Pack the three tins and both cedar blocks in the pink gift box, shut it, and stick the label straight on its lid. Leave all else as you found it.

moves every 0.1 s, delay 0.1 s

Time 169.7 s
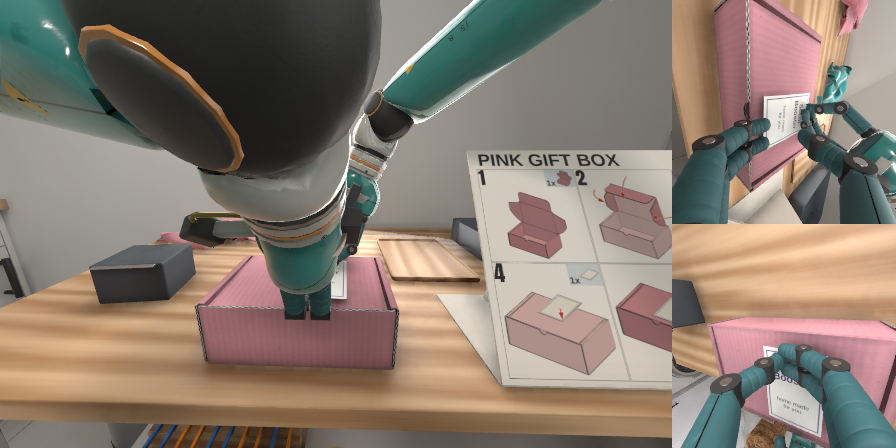C516 R490536342459591502591541501000t500494645i512502645m488503645e561452291 L490528313498567575498425567030t500524646i512477646m488476647e421475289 E500515

R500501500 L478488494496499500500m500501500e476486494
R499497499 L466484499494500500500e461482488
R495494496 L457480501493500500500e449476480
R487496489 L451479501492500500500e443478471
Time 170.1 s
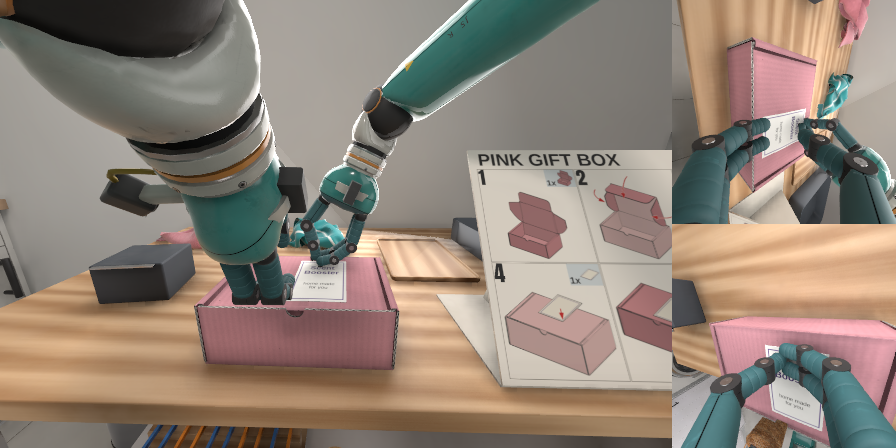C516 R490535341459591501591541501000t500494644i512503646m488505645e560451291 L476522311498573569498431573030t500524646i512477646m488477647e405467284 E500515

R481497487 L450475501493500500500e443479464
R487506490i500499500 L450478500492500500500e447479459
R495508496i500498500 L451479501492500501500e455478456
R500505500 L453478502493500501500e461478453
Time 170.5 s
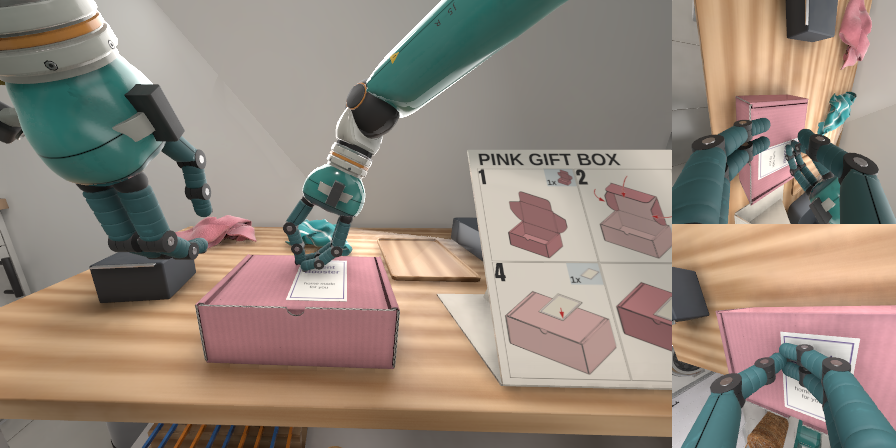C516 R484536337459591502591541501000t500494644i512503646m488505645e557449291 L454511310498580560498440580029t500524646i512477646m488477647e382458266 E500515

R501502499 L459480501493500500500
R500498498 L469486501495500500500
R500494493 L480492501497500500500
R500495480 L491497501
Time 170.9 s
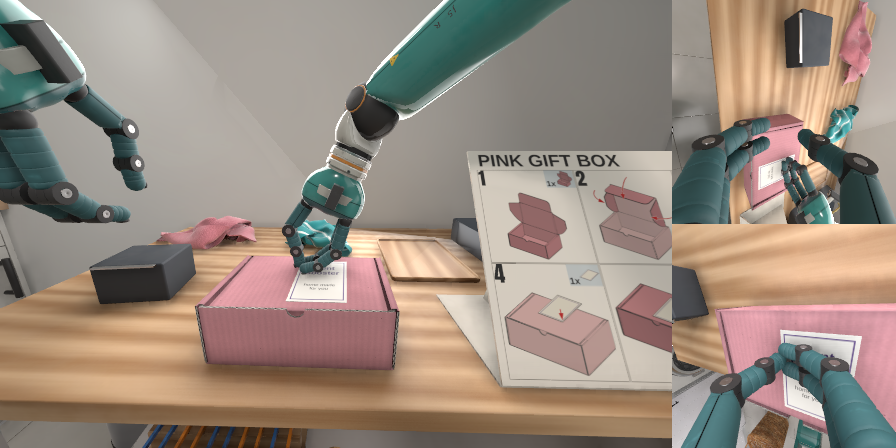C516 R484535335459591502591541501000t500494645i512502646m488505645e558448290 L440505310499584554498446584029t500524646i512477646m488477647e372452251 E500515

R500499473e503480494 L498499500
R500505481
R500507493
R500506498
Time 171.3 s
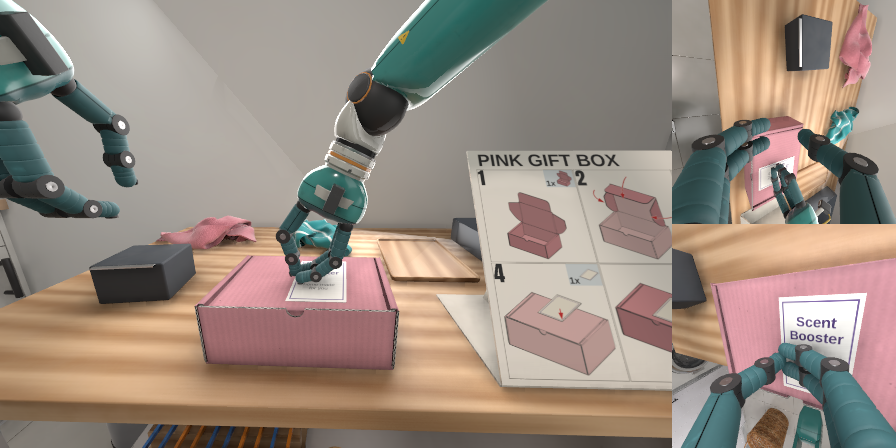C516 R484536328459591502591541501000t500494645i512502646m488505645e559443289 L440505310499584554498446584029t500524646i512477646m488477647e372452250 E500515

R500501500
R501497500
R505494500
R513494500
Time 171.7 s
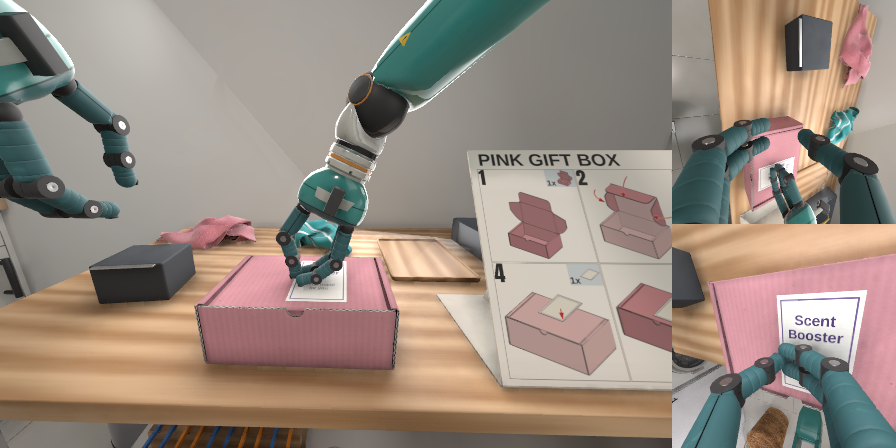C516 R485535327459591502591541501000t500494645i512502646m488505646e560442288 L440505310499584554498446584029t500524646i512477646m488477647e372452250 E500515

R518499500
R513505500
R505508500
R501506500
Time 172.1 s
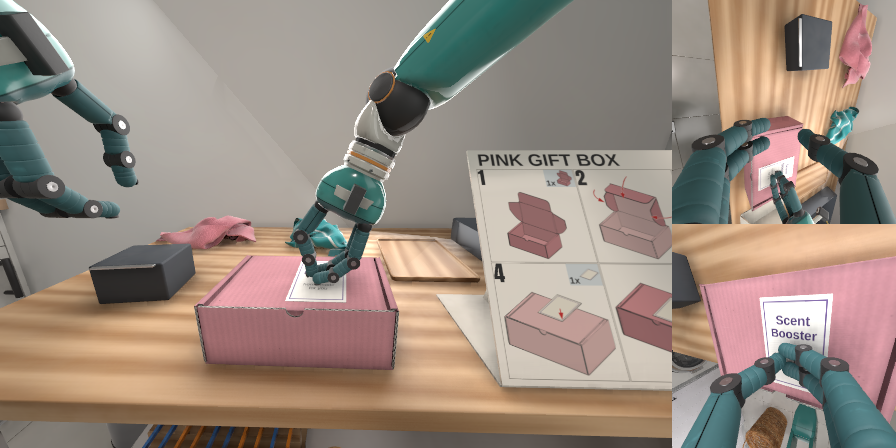C516 R490536328459591502591541501000t500494645i512502646m488505645e564443288 L440505310499584554498446584029t500524646i512477646m488477647e372452250 E500515

R500501500
R501497500
R505494500
R513494499
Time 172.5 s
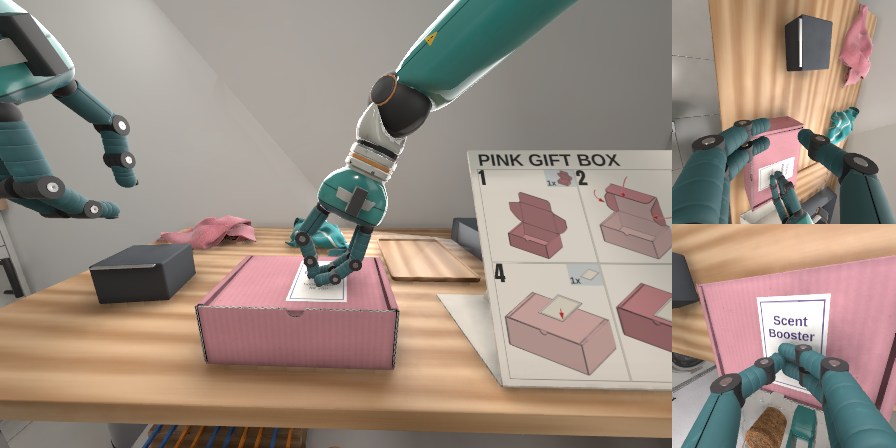C516 R491535328459591502591541501000t500494645i512502646m488505646e565442288 L440505310499584554498446584029t500524646i512477646m488477647e372452250 E500515

R518499499
R513505500
R505508500
R501506500
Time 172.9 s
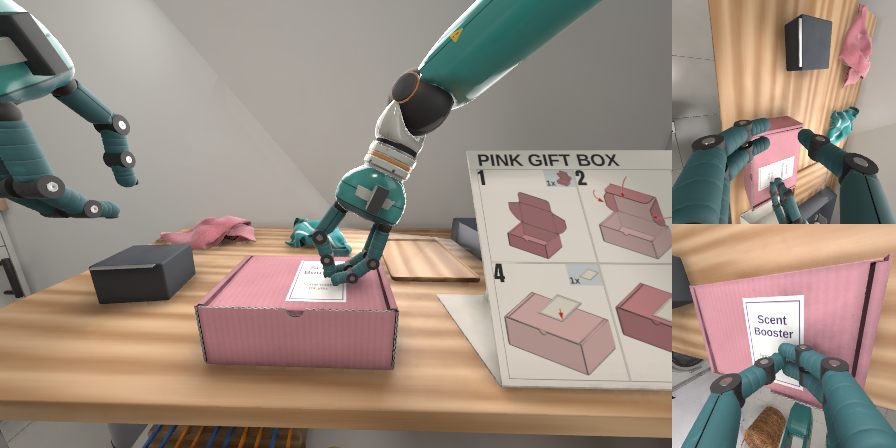C516 R497537327459591502591541501000t500494645i512502646m488505645e569442287 L440505310499584554498446584029t500524646i512477646m488477647e372452250 E500515

R500501501
R500497502
R499493508
R500494521
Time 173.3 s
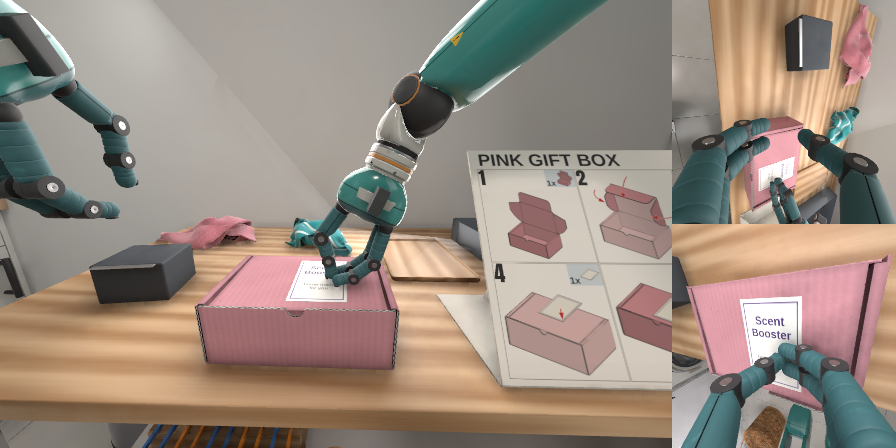C516 R497535329459591502591541501000t500494645i512502646m488505646e569442287 L440505310499584554498446584029t500524646i512477646m488477647e372452250 E500515

R501500527
R500506518
R500508508
hold
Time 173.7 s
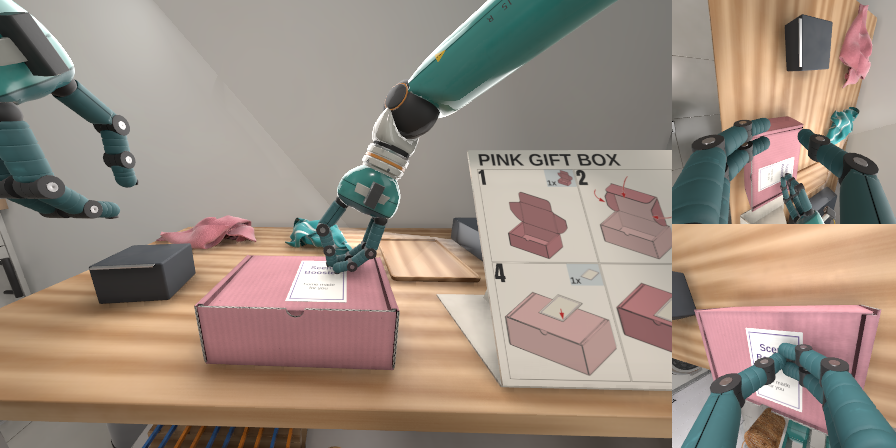C516 R497536337459591501591541501000t500494645i512501646m488504645e568448289 L440505310499584554498446584029t500524646i512477646m488477647e372452250 E500515

R500503500
hold
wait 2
R500492500
R501482499501500499500t500499500i500504500m500504501e500484495
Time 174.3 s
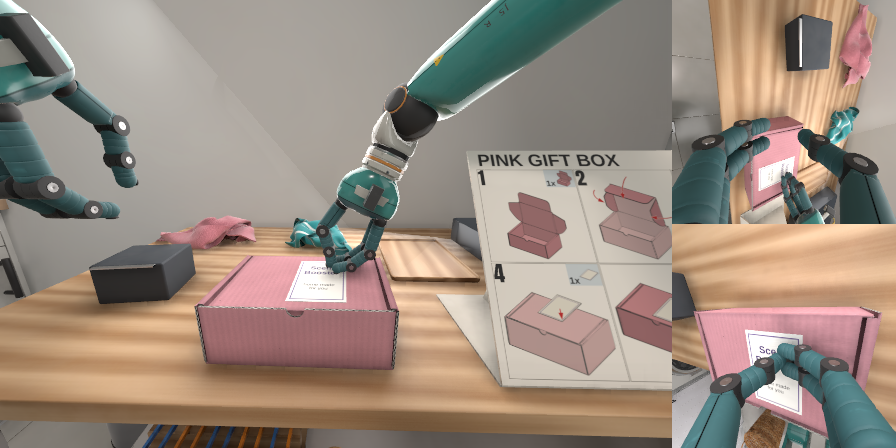C516 R497536337459591501591541501000t500494645i512502646m488504645e568448289 L440505310499584554498446584029t500524646i512477646m488477647e372452250 E500515

R507472495503501498500t500489501i500514501m500513501e503471490
R514467490504501495500t500480501i500522501m500520501
R522464484506501493500t500480501i500522501m500519501
R527462481508502491500t500487500
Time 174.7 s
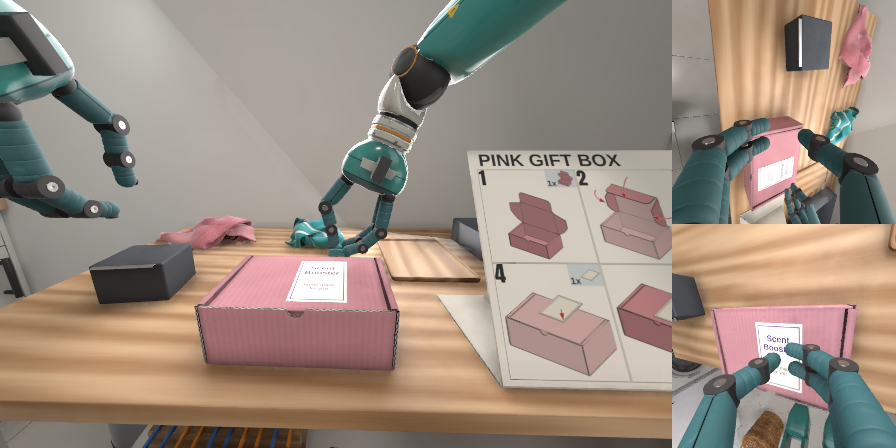C516 R501524334464593507593536502021t500480646i512517647m488519646e571432282 L440505310499584554498446584029t500524646i512477646m488477647e372452250 E500515

R528463480508502490500m500506500
R525465481507501491500e512464471
R519474486505501493500e516480479
R513484492503501495500e512491488
